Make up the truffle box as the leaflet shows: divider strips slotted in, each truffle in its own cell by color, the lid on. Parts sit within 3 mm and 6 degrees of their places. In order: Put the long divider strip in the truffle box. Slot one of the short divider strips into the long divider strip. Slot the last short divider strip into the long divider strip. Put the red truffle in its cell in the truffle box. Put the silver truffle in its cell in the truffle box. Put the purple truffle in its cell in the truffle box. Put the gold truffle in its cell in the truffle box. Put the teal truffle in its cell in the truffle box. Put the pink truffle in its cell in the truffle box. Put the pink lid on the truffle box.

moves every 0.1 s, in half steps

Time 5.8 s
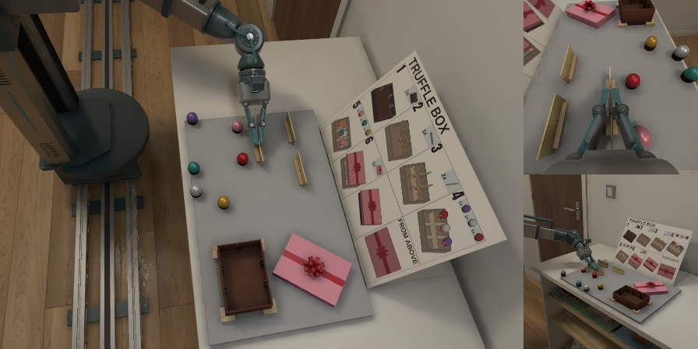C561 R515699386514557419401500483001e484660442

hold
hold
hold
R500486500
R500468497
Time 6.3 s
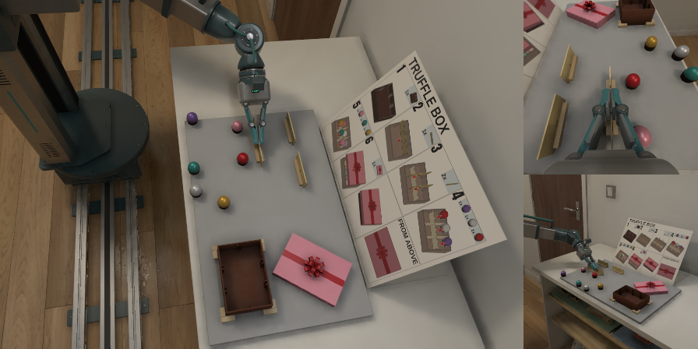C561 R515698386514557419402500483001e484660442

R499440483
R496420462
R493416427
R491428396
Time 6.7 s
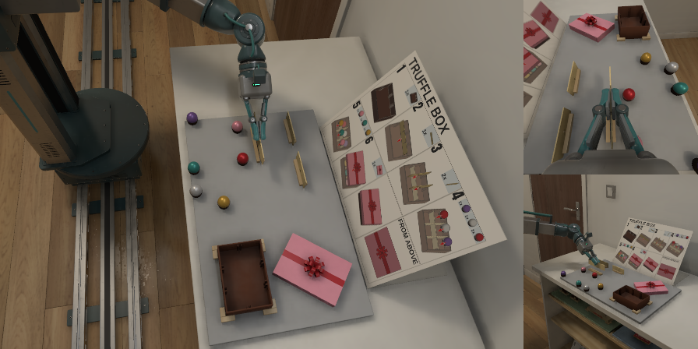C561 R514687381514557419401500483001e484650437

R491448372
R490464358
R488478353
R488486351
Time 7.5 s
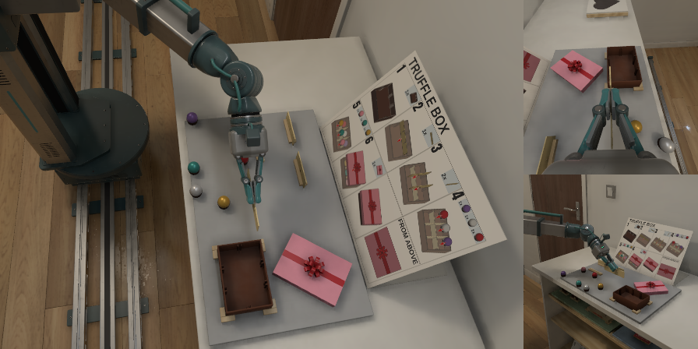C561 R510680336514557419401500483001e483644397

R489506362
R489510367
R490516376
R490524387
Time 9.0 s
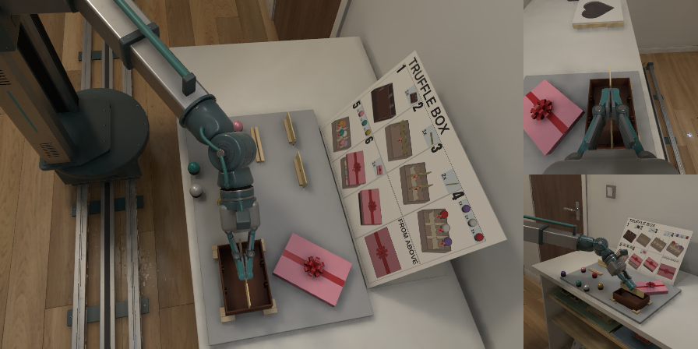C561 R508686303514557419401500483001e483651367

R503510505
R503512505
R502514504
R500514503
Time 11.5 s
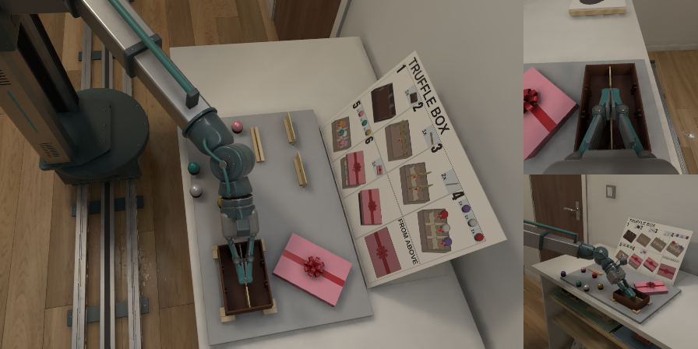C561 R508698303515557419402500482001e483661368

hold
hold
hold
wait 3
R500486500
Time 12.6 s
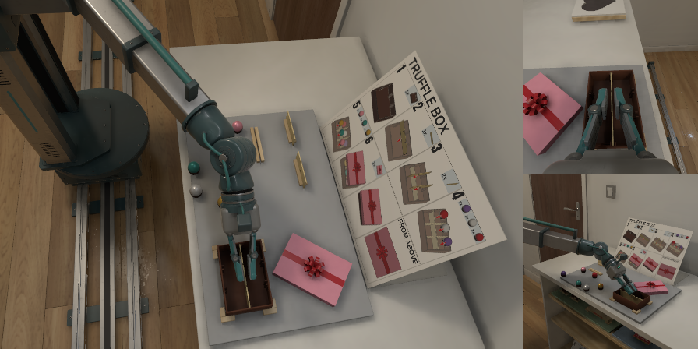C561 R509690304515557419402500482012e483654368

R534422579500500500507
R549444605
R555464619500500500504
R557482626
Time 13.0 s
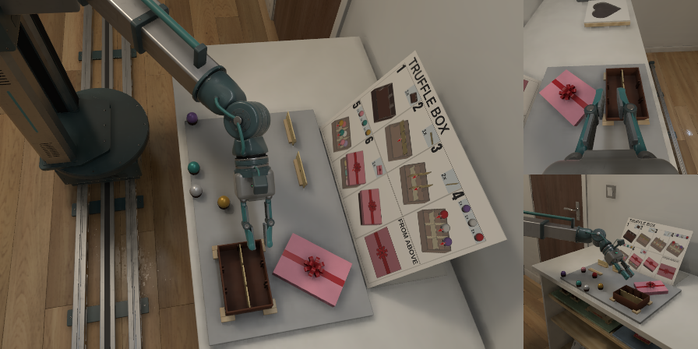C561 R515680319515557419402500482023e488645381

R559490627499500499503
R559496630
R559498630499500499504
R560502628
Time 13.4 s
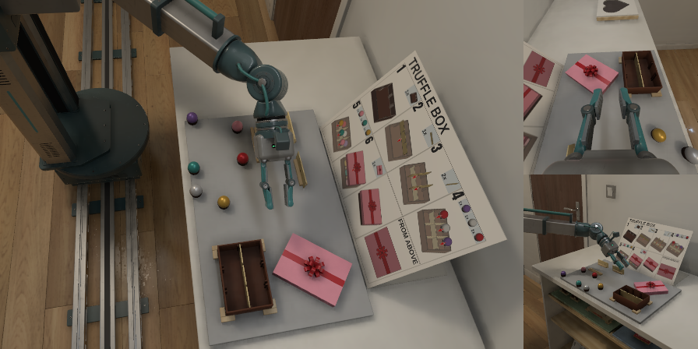C561 R525679339515556419402500482030e496644400

R560504625499500501503
R555508621
R552514616
R547526606500500500503
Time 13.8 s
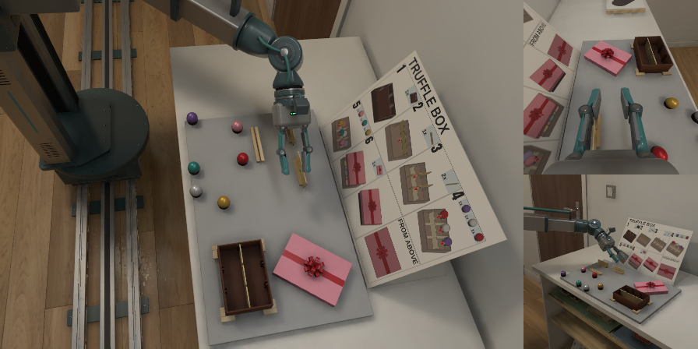C561 R534680359515556418402499482033e504645417

R544536592
R531542565
R519540539
R507528517
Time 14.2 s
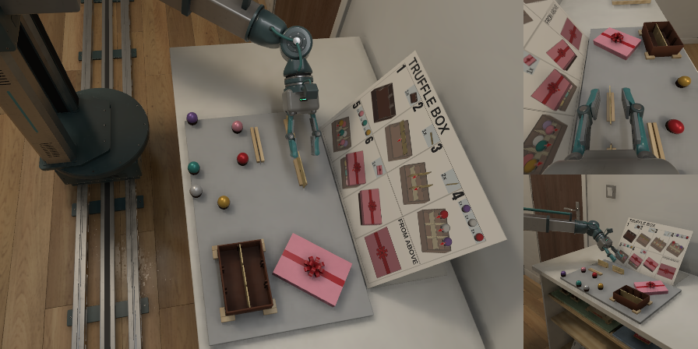C561 R540685371515555418402500482036e509650428

hold
hold
hold
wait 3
R500506500500500500495
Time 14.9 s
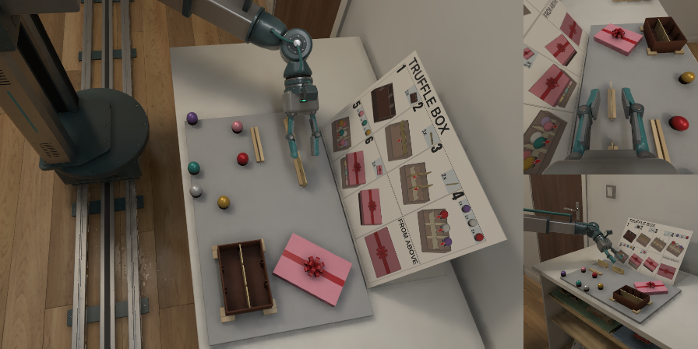C561 R540687372515556418402500482036e509652428

R500514500500500500482
R499532501
R499546501500502500479
R499550501
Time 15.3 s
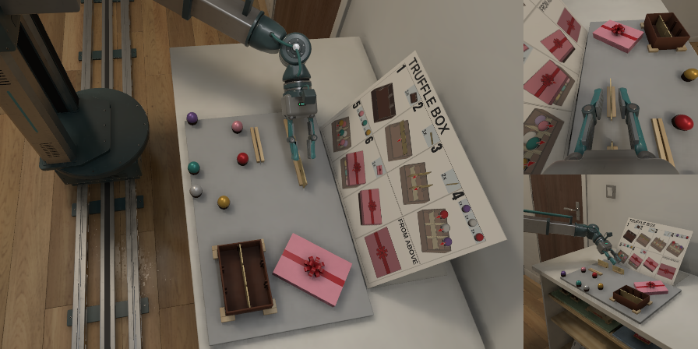C561 R540691372515556418402500482020e509655429

R500544500
R500530500
hold
hold
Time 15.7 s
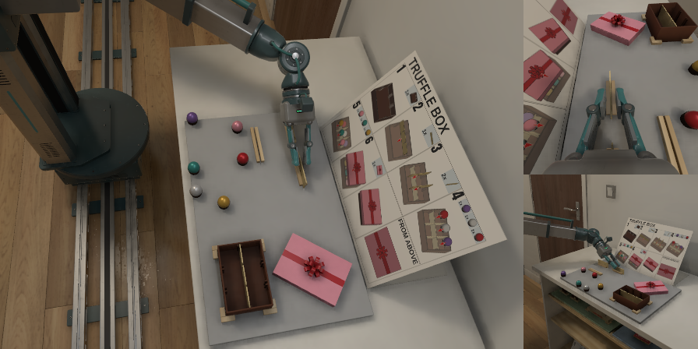C561 R540697372514555418401500483015e510660429

R500502500500500500485
hold
hold
hold
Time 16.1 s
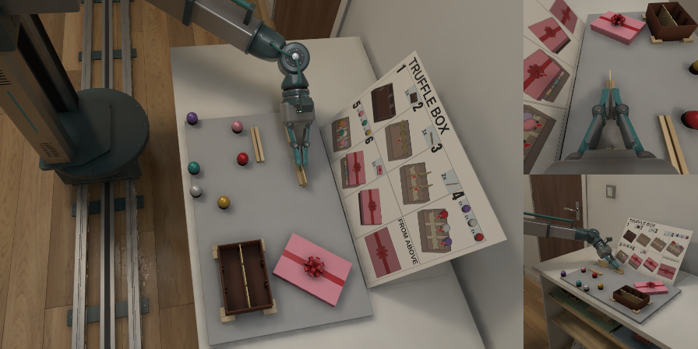C561 R540697372514555418401500483002e510660429

hold
hold
hold
hold
R500488500
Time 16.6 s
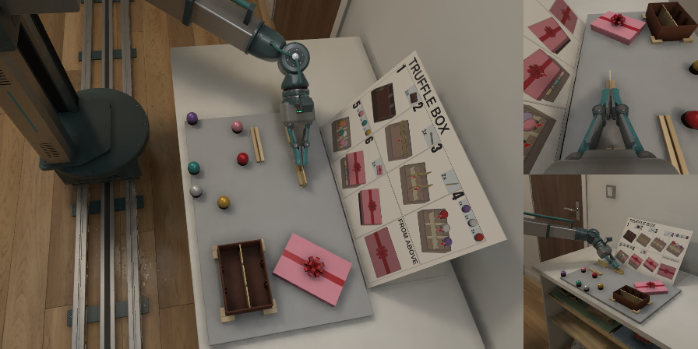C561 R540697372514555418401500483001e510660429

R499472499499498499500
R495446488491494498500
R488424471481486494500
R475418441468472488500
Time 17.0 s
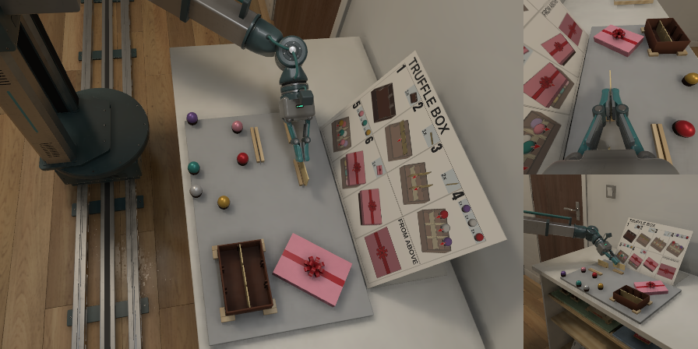C561 R539689369519550416402500479001e507656428

R464426414459456483500
R455444394458444481500
R449462385462436482500
R446476383472432489500
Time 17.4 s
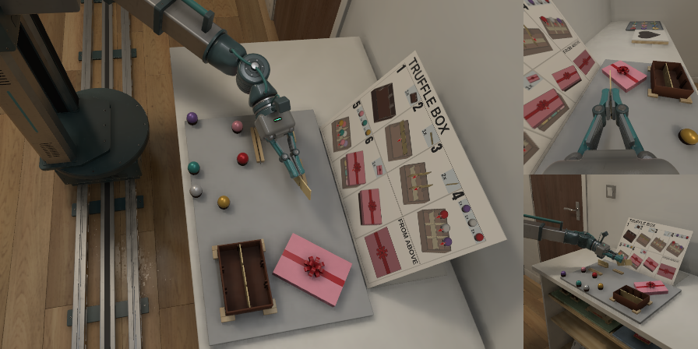C561 R532679352547528417413502451001e488657416

R445488381480430496500
R443494380486428504500
R443500380488426508500
R442502382491426510500
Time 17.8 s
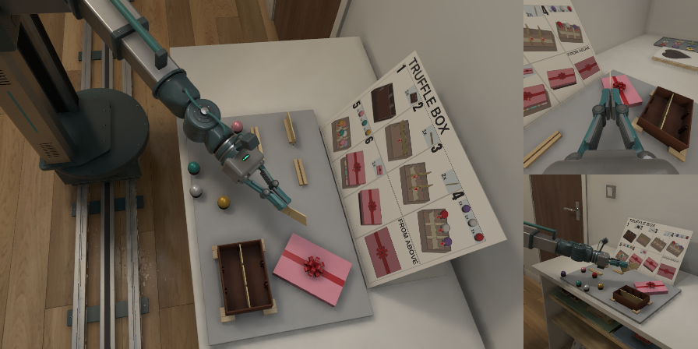C561 R524678333576523439439495421001e466659390

R441502383492428512500
R441506386498428514500
R442510390503428521500
R444512394510430528500
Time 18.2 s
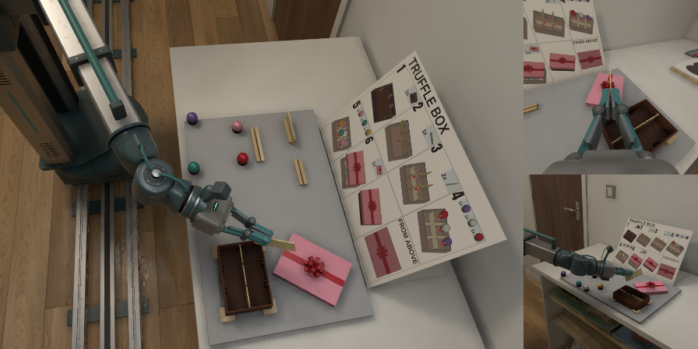C561 R515679315592530473474490404001e451658356

R444516397513432536500
R448522405515438540500
R454528416515444540500
R467532441513460533500
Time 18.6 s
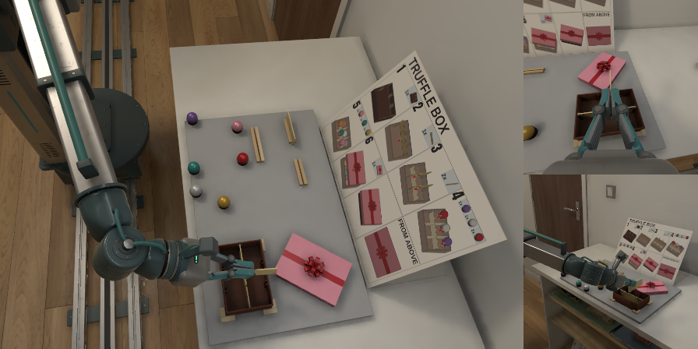C561 R506682300587549506509496401001e447652323

R479530463508474524500
R491522484
hold
hold
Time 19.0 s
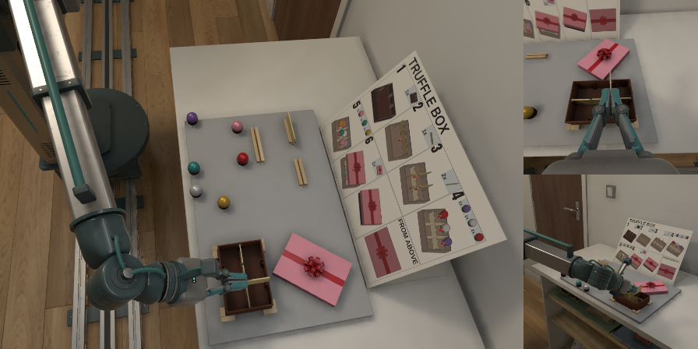C561 R504686297582555515517500402001e448651312

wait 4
R500502500
R501504499
R501508499
R503510500
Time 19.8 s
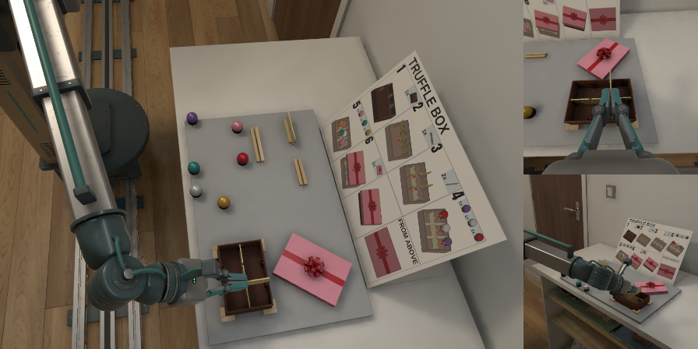C561 R504686297582555515517500402001e448652311

R501512501
R500514500
R500514500
R500514500
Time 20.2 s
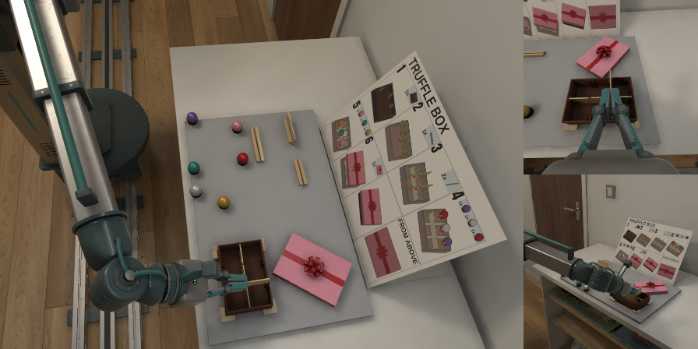C561 R505689297582555515517500402001e448654311

R500514500
R500512500
R500514500
R500514500
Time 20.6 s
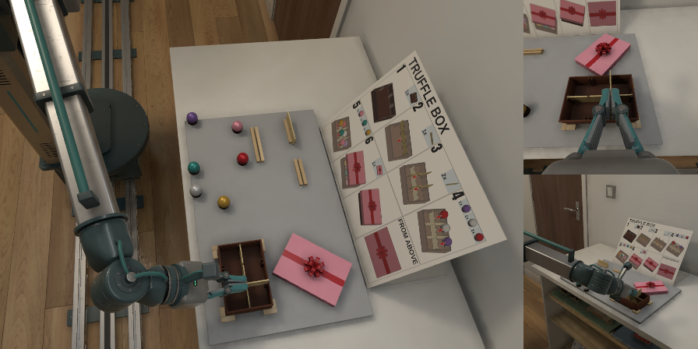C561 R505691297582555515517500402001e448656311

R500514500
R500514500
R500514500
R500514500
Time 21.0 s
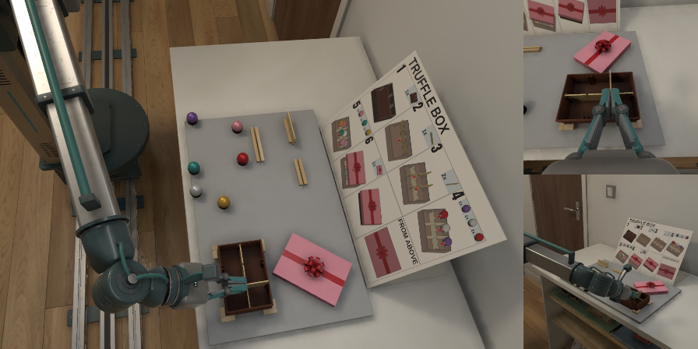C561 R505693297582555515517500402001e448658311

R500514500
R500514500
R500514500
R500514500
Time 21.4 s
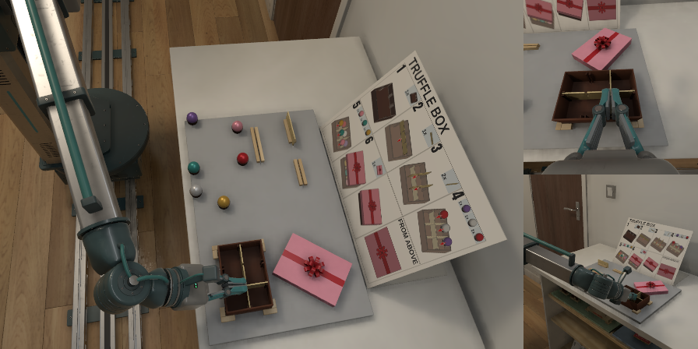C561 R505695297582555515517500402001e448660311

R500510500
hold
hold
R499502499500498500514
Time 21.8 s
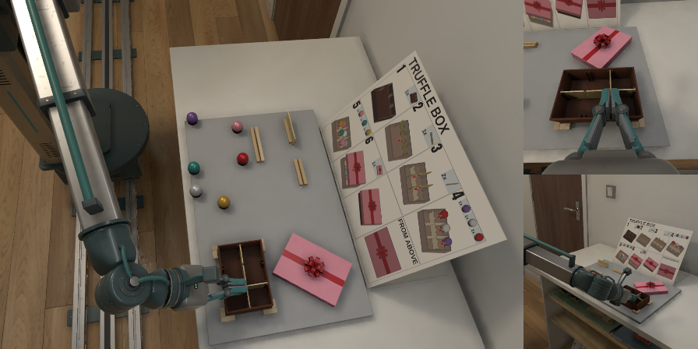C561 R505696297582555515517500402001e448661311

R499502499500498500505
hold
hold
hold
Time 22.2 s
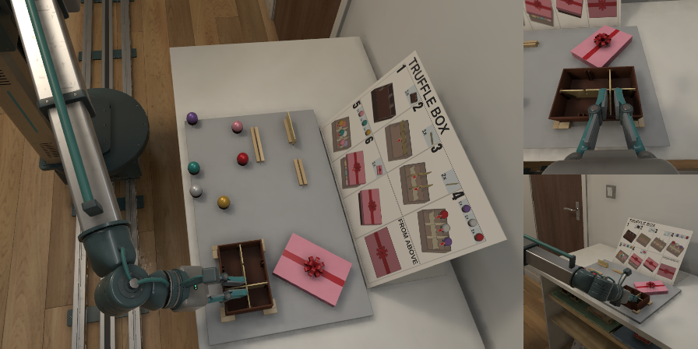C561 R504697297582555515518500402011e448661311

hold
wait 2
R501486501
R500470503500502500500
R503442511498506496500
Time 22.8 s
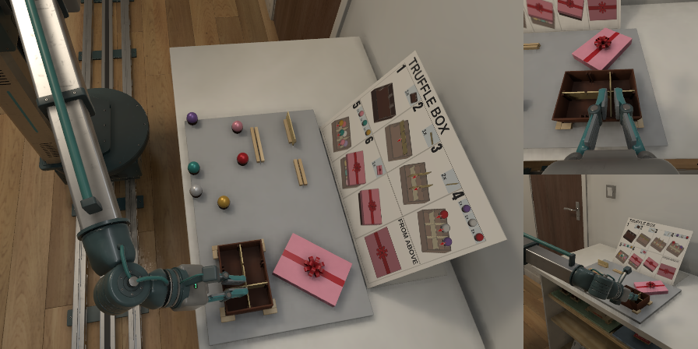C561 R505694297582555515518500402011e448659311

R508420524497512489503
R519416554493526478500
R529426585490542467505
R535446611488554460500
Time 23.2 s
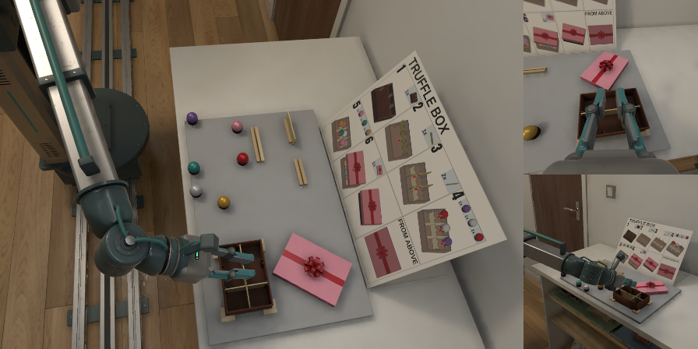C561 R508681306589545500502495400017e447652324

R537464624488560460500
R536480628490564467500
R535490633494564473505
R535496633499562480500
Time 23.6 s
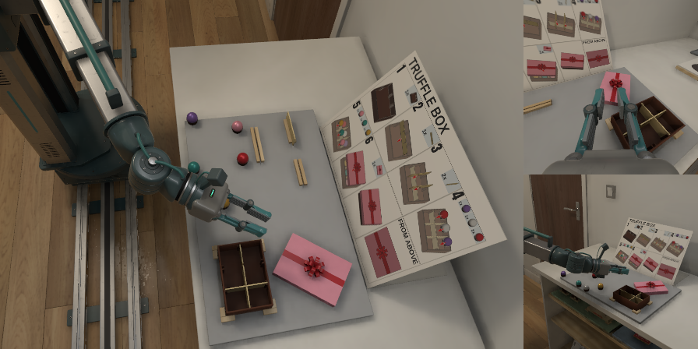C561 R515678326590527466467492406022e449657361

R533500634505560486500
R533502634508560491500
R532502636509558492505
R535500635511556494500
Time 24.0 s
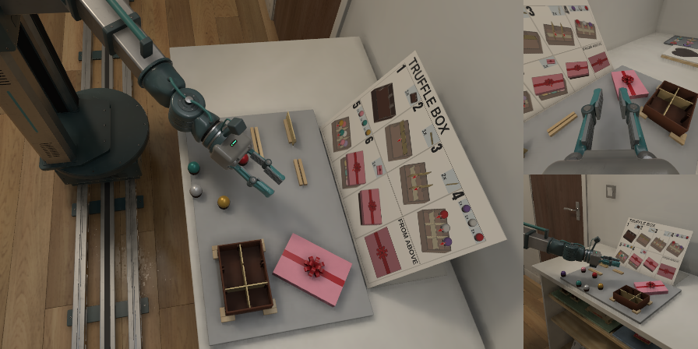C561 R521678348576524440439498421027e459658395

R535500635511554494503
R535502635511554497500
R533502634511552499500
R533504634514552505500
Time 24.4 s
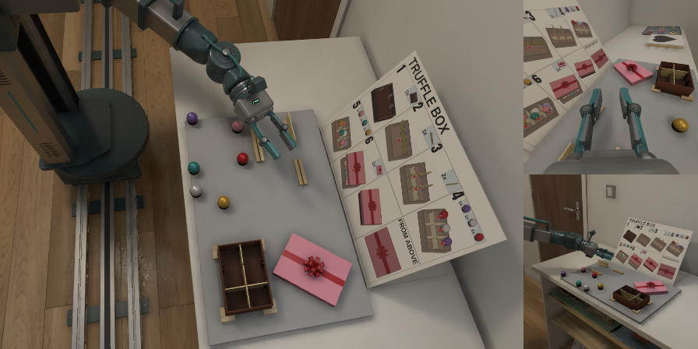C561 R527678370556527422418504442030e472657424

R532506633518550510504
R532512630525548517500
R530518623531546519500
R528530613535542521500
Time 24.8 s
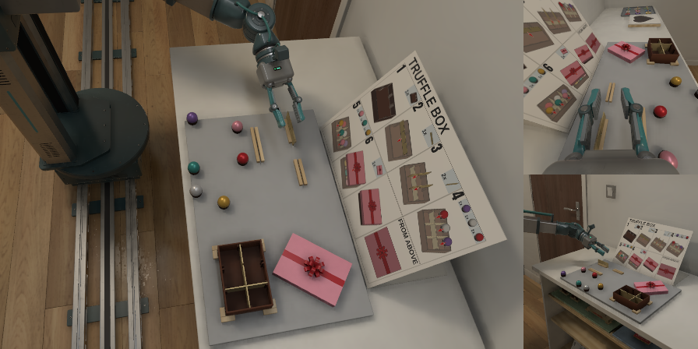C561 R532680390532541415406503467034e488652445

R526540600537536519500
R518544573529526515500
R511540542519516509505
R504528517
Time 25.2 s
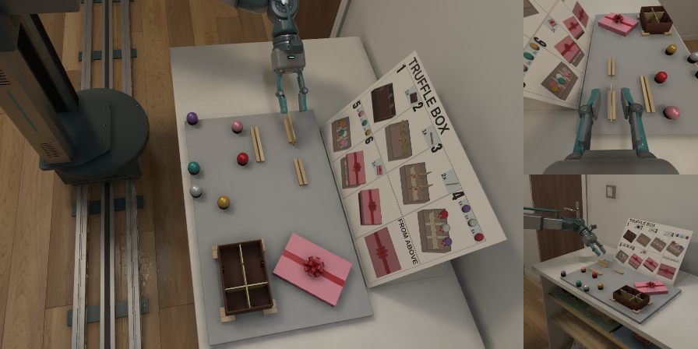C561 R535686401516555418402500480034e501650454

hold
R501506501
R501502499501500501497
hold
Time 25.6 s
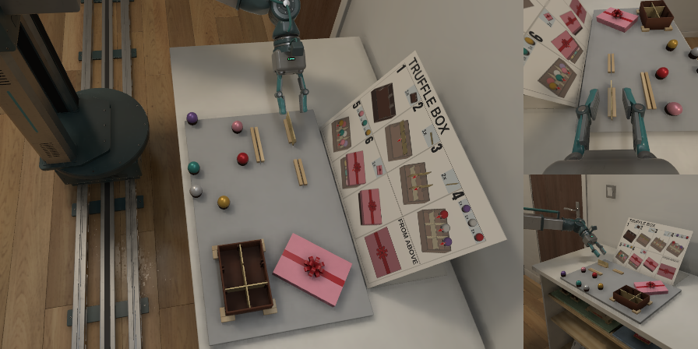C561 R535687402515556419402500481039e502651454

hold
R500500500
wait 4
R500506500500500500495
R500516500500500500483
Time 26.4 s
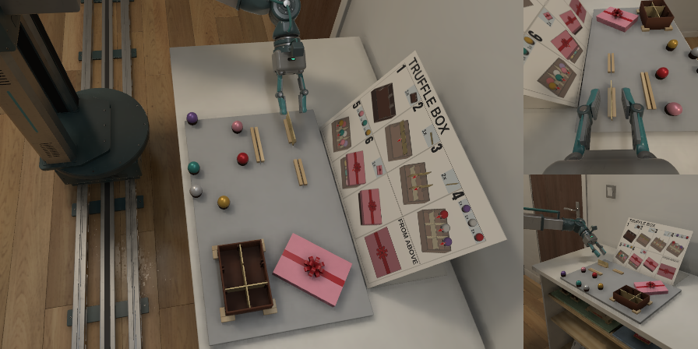C561 R535688402515557419402500481036e502651454

R500532500500502500500
R500544500500502500479
R500550500
R500544500
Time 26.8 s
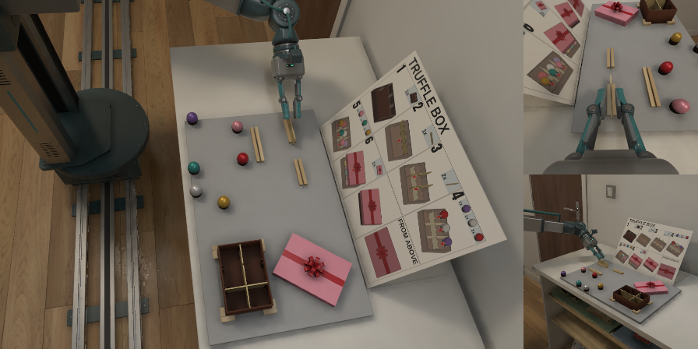C561 R535694402515557419402500482015e503656454

R500530500
hold
hold
R500502500500500500485
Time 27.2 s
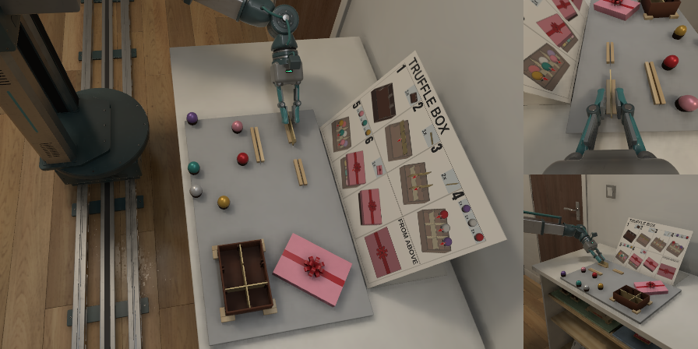C561 R535697402515557419402500482015e503659454

hold
hold
hold
hold
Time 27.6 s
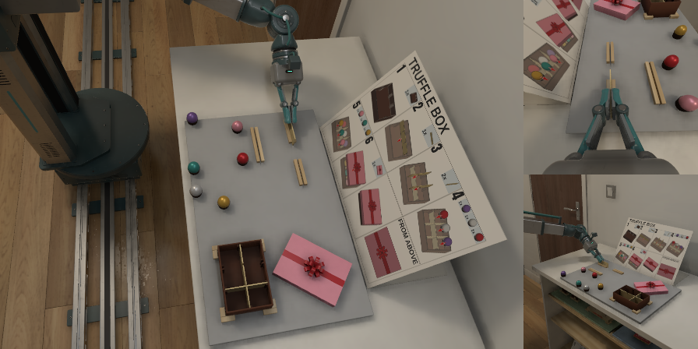C561 R535697402515557419402500482001e503660454

hold
hold
hold
R500486500
R500470497499500499500
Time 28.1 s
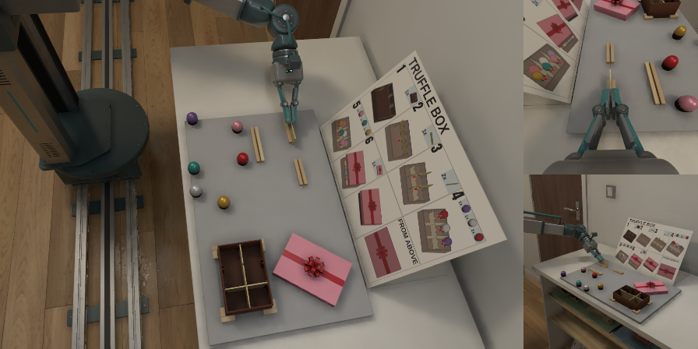C561 R535697402515557419402500482001e503659454

R493444483493494496500
R488424462483486493500
R477422429472472486500
R470430401463458481500
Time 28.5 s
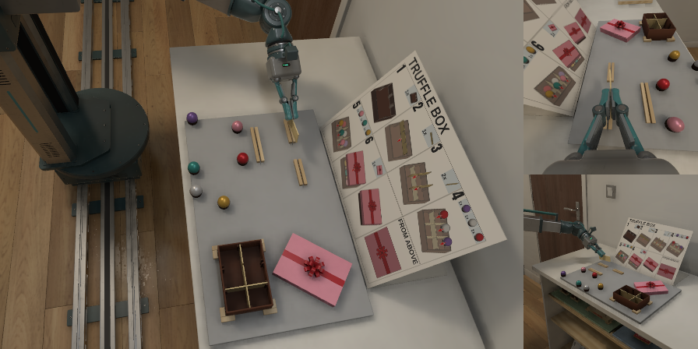C561 R533685395524548416404502473001e498654451

R463448382462450480500
R460462373466444481500
R458476369472442486500
R455486369480440493500
